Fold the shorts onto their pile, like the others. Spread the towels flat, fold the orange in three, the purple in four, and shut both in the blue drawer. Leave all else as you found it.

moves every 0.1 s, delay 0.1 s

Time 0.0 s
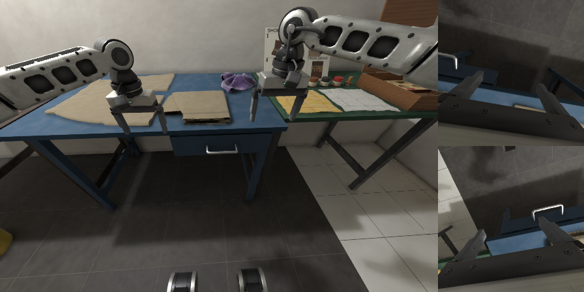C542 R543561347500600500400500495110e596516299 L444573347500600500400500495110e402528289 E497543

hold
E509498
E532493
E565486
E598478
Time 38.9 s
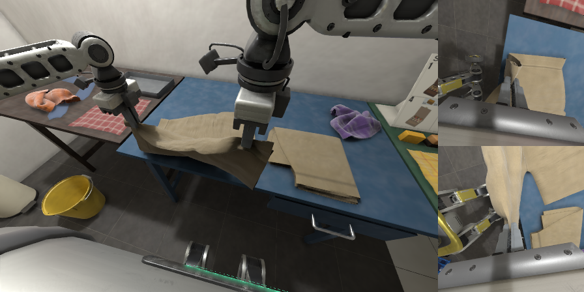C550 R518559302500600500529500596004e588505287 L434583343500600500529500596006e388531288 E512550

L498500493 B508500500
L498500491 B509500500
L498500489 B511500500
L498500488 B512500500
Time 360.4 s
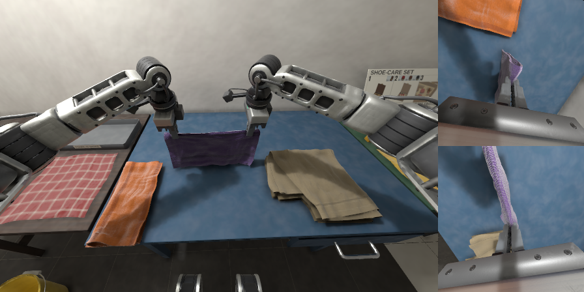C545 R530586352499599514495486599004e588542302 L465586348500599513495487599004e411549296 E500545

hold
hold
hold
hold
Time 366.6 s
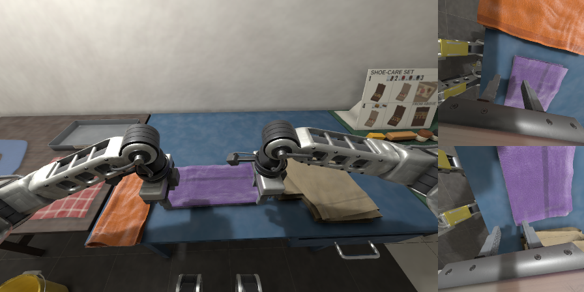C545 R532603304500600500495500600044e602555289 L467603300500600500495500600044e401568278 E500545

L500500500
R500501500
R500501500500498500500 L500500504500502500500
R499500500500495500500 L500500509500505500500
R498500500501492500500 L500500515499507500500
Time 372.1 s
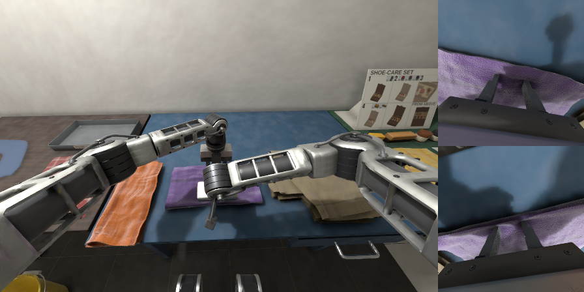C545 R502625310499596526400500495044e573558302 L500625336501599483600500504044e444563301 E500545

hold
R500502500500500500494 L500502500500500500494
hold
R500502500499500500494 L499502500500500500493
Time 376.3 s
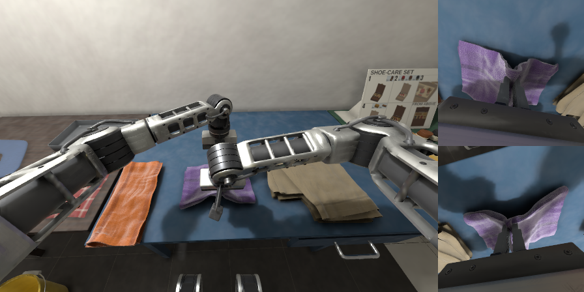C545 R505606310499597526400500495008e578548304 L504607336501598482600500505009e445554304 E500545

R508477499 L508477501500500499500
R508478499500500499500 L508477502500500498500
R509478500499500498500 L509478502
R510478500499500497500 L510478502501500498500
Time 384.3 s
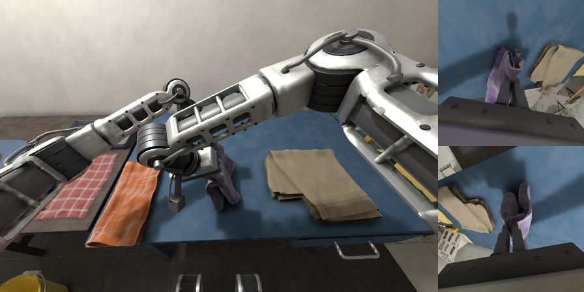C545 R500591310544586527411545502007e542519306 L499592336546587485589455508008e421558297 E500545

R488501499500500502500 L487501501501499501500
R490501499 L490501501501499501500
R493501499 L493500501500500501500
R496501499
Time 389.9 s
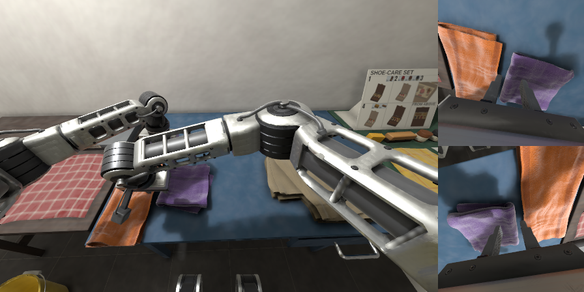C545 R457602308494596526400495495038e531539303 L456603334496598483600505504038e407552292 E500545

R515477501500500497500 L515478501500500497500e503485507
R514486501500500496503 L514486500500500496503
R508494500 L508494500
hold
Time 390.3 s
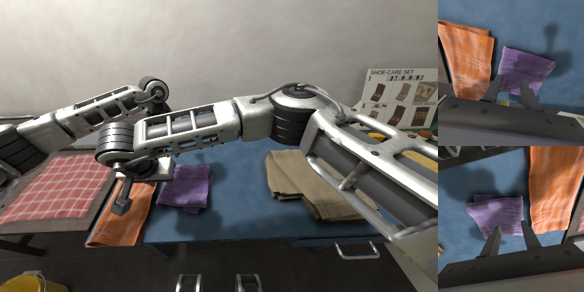C545 R462595308498597526400499495041e534534304 L461596334500599483600500504041e409548295 E500545

R500500500 L500500500
L500500500
R500500500
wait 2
R505501499499499499500
R511501497498498499504
R517502495497496499500
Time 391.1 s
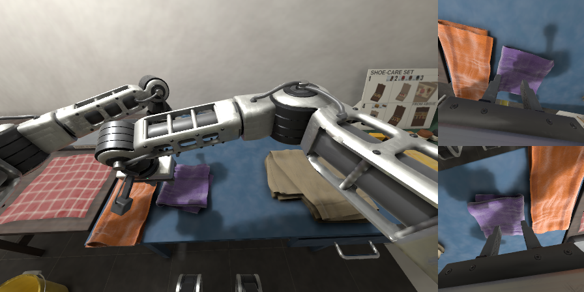C545 R463595308499597525400500494041e535534304 L461596335501599483600500504041e409548295 E500545

R521504494496495499500
R525506494496494498500
R527508493495493498505
R526510493495493498500
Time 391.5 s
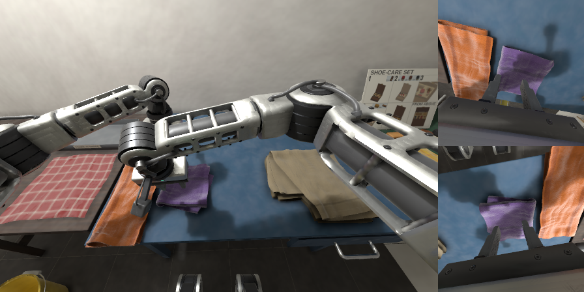C545 R472597305499598521401502487045e543534307 L461596335501599483600500504041e409548295 E500545

R524511493495494499500
R521512494495495499500
R518513495495495499500
R515514496496496499500
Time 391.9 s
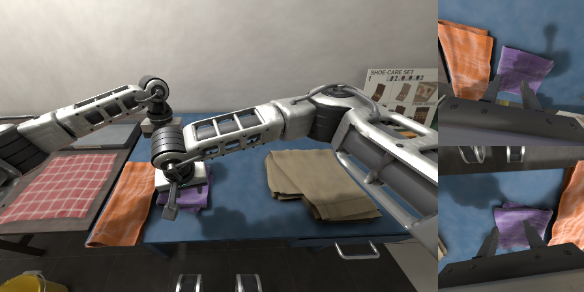C545 R483602302499599512403502477050e555538308 L461596335501599483600500504041e409548295 E500545

R512515497496496499500
R508516498496497499500
R505516499496498499500
R503518499496498500500
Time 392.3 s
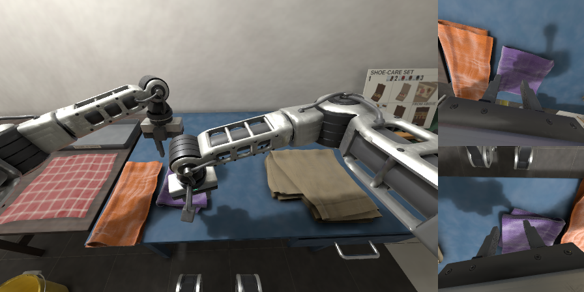C545 R488609301500600506404502472050e558541308 L461596335500599483600500504041e409548295 E500545

R502521500496499500497
R501523500497499500500
R501524500498499500497
R500522500
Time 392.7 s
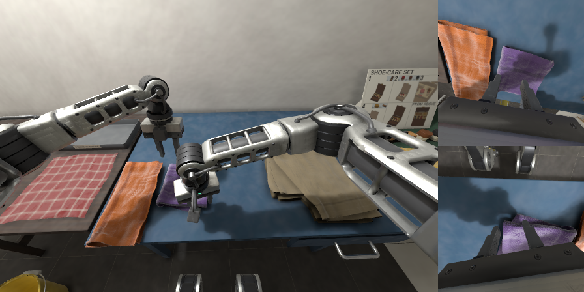C545 R489618301500600501405500470047e559547307 L461596335500599483600500504041e409548295 E500545

R500518500
R500513500500500500500
R500509500
R500506500
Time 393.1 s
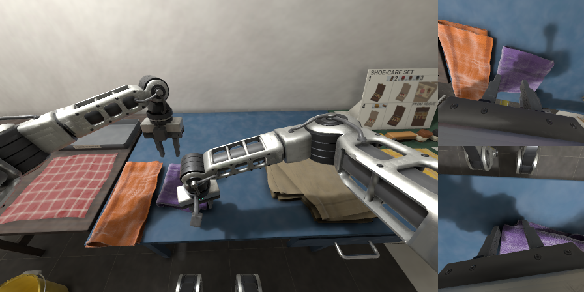C545 R489625301500600500405500470047e558550306 L461596335500599483600500504041e409548295 E500545

hold
R501503500
hold
R501503500500500499494
R502503500500498499500
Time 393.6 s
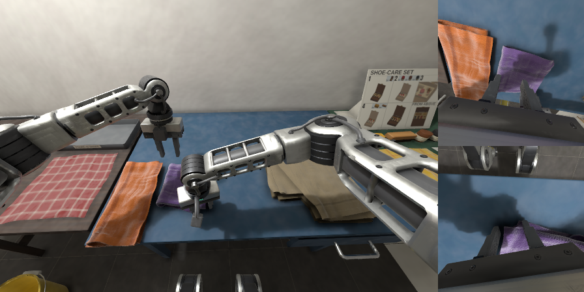C545 R489625301499600500405499469043e558550306 L461596335500599483600500504041e409548295 E500545

R503502500500496499493
R505502500499495499500
R506503500499495499493
R506503500500495499500
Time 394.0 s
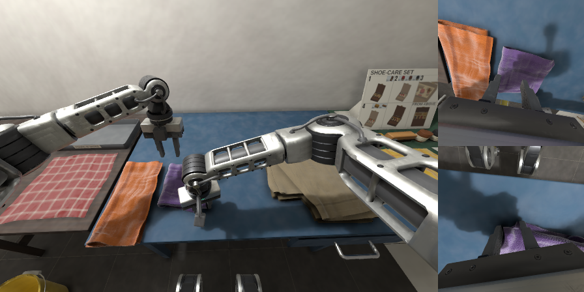C545 R489625301499600500407499464029e559550306 L461596335500599483600500504041e409548295 E500545

R506503500500494499495
R506503500500492499500
R506503500500491498494
R506502500500490498500
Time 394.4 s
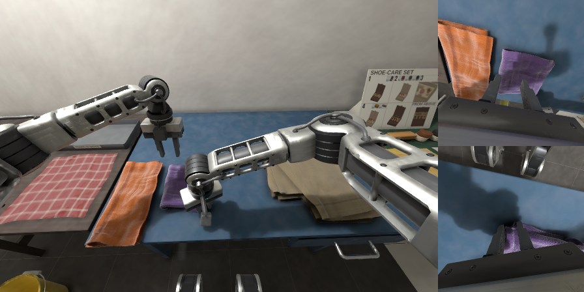C545 R491625301499600501412499453020e560549306 L461596335500599483600500504041e409548295 E500545

R506503500499489499495
R506503500499488499500
R505503500500487499500
hold
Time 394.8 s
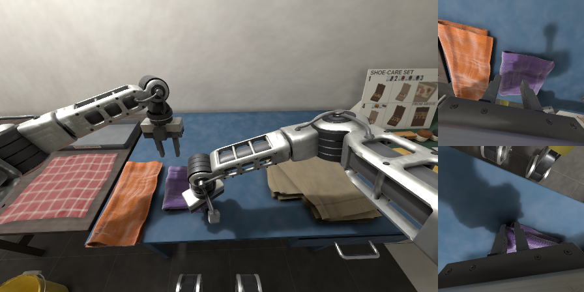C545 R492625302499600500421499438015e561548306 L461596335500599483600500504041e409548295 E500545

R503503499500497499500
hold
hold
hold
R502500499499500499503
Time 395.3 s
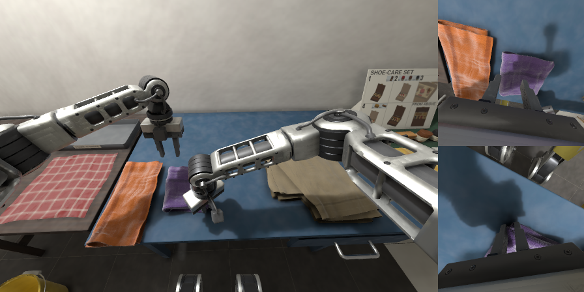C545 R493625301499600501423500436015e561548306 L461596335500599483600500504041e409548295 E500545

R502497499499500499506
R501492500
R501487500
R501483500
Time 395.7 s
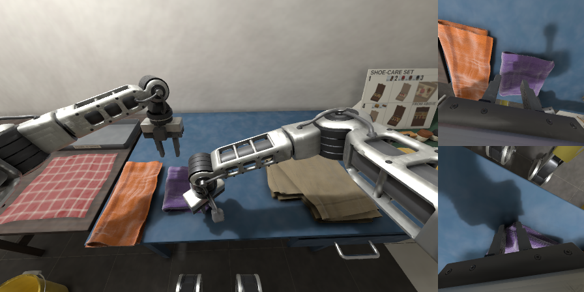C545 R493623301500600500423500436021e562546307 L461596334500599483600500504041e409548295 E500545

R502482500500500499503
R502482501
R503483500
R505484501500502500500
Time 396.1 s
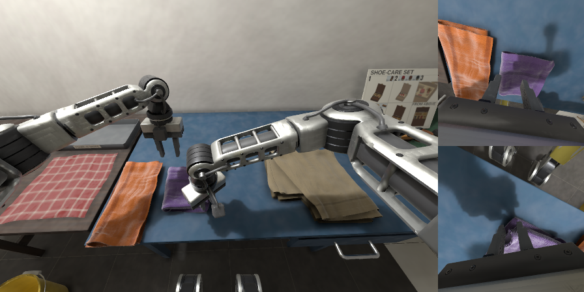C545 R494616301500600500423500436024e563542307 L461596335500599483600500504041e409548295 E500545

R506486501500504500503
R508487502500506500500
R509486503500508500500
R511486503500510500500
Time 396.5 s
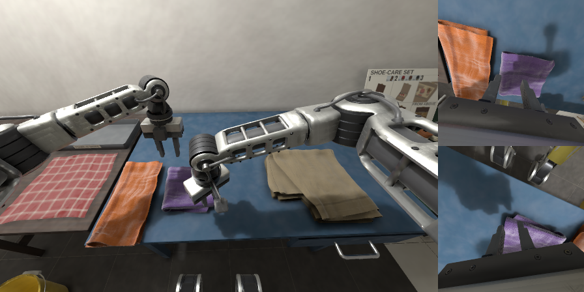C545 R496610302500600500420500440027e566539308 L461596335501599483600500504041e409548295 E500545

R513488503500512500500
R514489504500514500500
R515489505500516500503
R517489505500517500500
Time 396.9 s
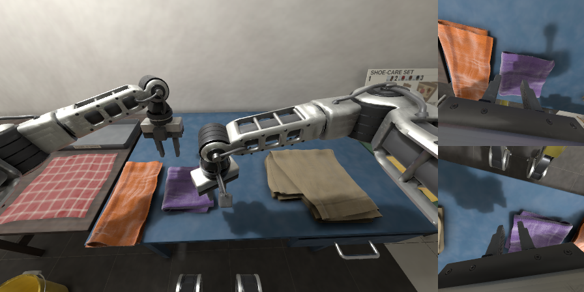C545 R502603304500600500409500458028e574535307 L461596335501599483600500504041e409548295 E500545

R518490505500518500500
R517492505500518500500
R516494505499517500500
R513496504499513500500
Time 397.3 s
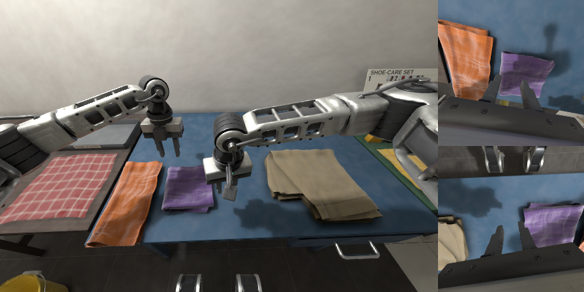C545 R510599306500600500401500484030e582533305 L461596335501599483600500504041e409548295 E500545

R509497503500509500500
hold
hold
R500500500500500500500
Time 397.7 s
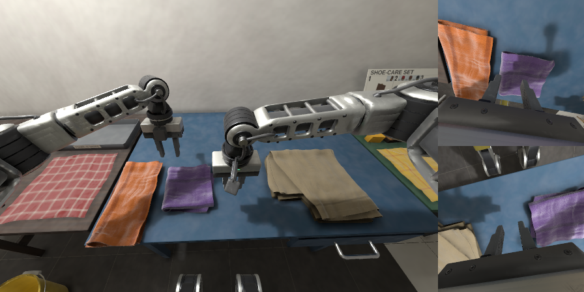C545 R513598307500600500400500495030e584533304 L461596335500599483600500504041e409548295 E500545

hold
R500500500500501500500 L500500500500499500500
R498500501500503500500 L498500498500497500500
R495500502500506500504 L495500497500494501505
R492500504500510500500 L492500495501490502500
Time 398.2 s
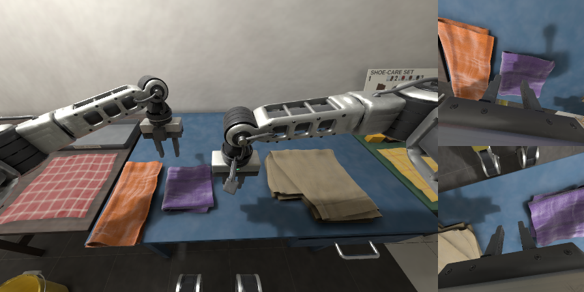C545 R512598307500600500400500500035e583533304 L460595334501599483600501509043e408548294 E500545

R490500506500514500503 L490500493502486502509
R487500506500516500500 L487501491502484502500
R486501506500518500504 L486501491501482503505
R486501507500519500500 L486501491501482503500
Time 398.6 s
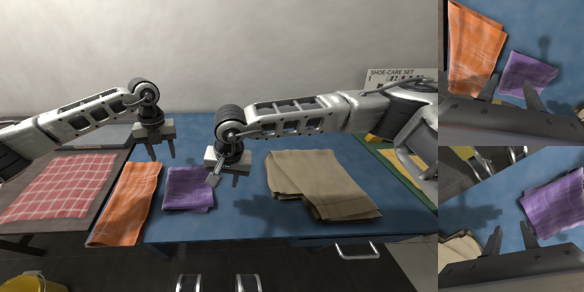C545 R507598310500600500403500523042e578534306 L455596330501599486595504532057e402549290 E500545

R487501507500518500503 L486501490502482502505
R487500507500517500500 L486501490502482502500
R487500507500517500503 L487501491502483502505
R487501506500517500500 L488501492501484502500
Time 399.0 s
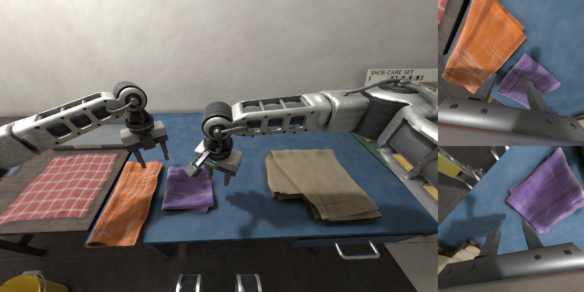C545 R502599313500600500411500545048e574534307 L450596327501599488584505553067e397549285 E500545

R487501506500516500503 L488501492501484502505
R488501506500516500500 L488501492502484502500
R489501506501515500503 L488502492502485502504
R489501506501515500500 L488502492501485501500
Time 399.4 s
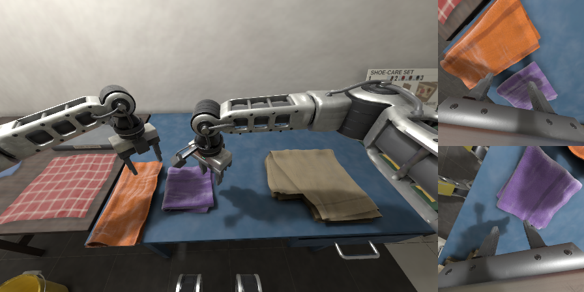C545 R497599315500600500425501566054e568535308 L445597323501600491569506572076e392548280 E500545

R489501505500514501500 L489502492501486501503
R489502505500514501500 L489502493501486501500
R490502505500513500505 L490502494501487501504
R490502505500513500500 L490502493501487501500
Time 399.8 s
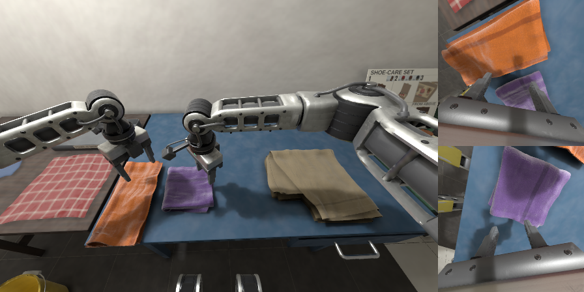C545 R491600318500600500442500582059e562536308 L439598320501600494550505587083e387548273 E500545

R490502505500512500500 L491503493501488501503
R491502505500512500500 L491503494502488501500
R492502504500511500504 L491503495502489501503
R492502504500511500500 L491503494501490501500
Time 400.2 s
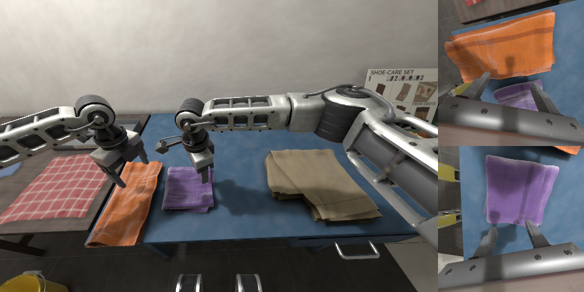C545 R487601320500600500458500591063e558537308 L435599317500600496533504594089e384547268 E500545

R492502504501510500500 L492503494501490500503
R493502504501509500500 L493503495501490500500
R493503504500509500503 L493503495501491500500
R494503503500509500500 L494503496500492500500
